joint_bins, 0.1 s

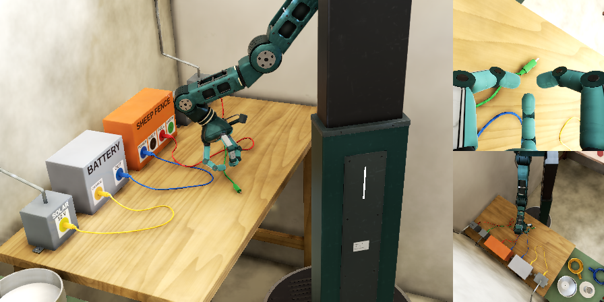R joints -82 30 40 -3 -111 -67, 48 328 59, -58 -24 -78, -64 72 26, 25, tips 0 -21 136, 18 10 137, -18 11 136. Torso joints 817. Base. Camera -1497 538 983, 87 -11 -49, -16 -98 -6

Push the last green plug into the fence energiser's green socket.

125 122 138 128 129 134 43 128 129 128 128 128 128 129 127 128 128 128 128 128
